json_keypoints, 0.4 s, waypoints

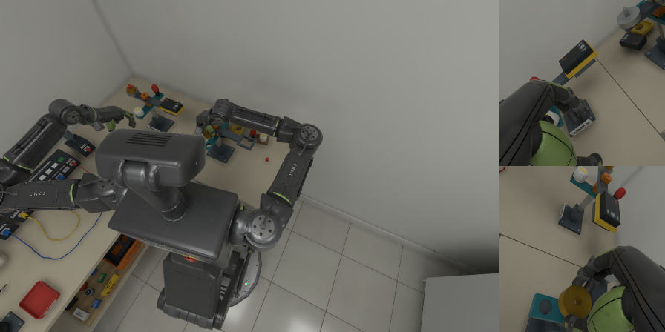R 419 110 240, 0 0 -100, 43 90 0, 32, tips 15 22 124, 24 70 125, 6 70 125, -10 43 56, -22 42 51. L 308 409 297, 1 -1 -100, -97 26 -1, 45, tips 15 -16 124, 24 -77 125, 6 -77 125, -10 -40 66, -22 -39 59. Base. Camera -96 -225 1017, 46 14 -88, 27 -96 -1
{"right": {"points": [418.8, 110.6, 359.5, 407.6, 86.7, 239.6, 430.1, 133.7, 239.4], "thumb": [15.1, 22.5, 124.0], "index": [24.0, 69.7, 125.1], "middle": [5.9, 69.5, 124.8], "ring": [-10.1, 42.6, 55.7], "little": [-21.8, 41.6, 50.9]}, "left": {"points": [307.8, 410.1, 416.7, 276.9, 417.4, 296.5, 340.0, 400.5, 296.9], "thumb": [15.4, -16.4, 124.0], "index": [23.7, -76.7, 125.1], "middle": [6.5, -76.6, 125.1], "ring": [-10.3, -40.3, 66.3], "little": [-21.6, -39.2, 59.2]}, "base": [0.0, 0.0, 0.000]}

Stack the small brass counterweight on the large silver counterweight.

{"right": {"points": [471.3, 167.2, 406.3, 460.1, 152.3, 286.3, 483.6, 181.0, 286.3], "thumb": [18.2, 56.1, 112.0], "index": [21.7, 52.0, 120.1], "middle": [5.1, 53.9, 118.8], "ring": [-10.6, 42.1, 56.0], "little": [-21.3, 41.1, 51.7]}, "left": {"points": [307.0, 410.2, 416.4, 276.1, 417.6, 296.1, 339.3, 400.6, 296.7], "thumb": [15.3, -16.5, 124.0], "index": [23.4, -77.3, 125.3], "middle": [6.4, -77.2, 125.1], "ring": [-10.3, -40.3, 66.4], "little": [-21.4, -39.2, 59.3]}, "base": [-0.1, 0.1, 0.000]}
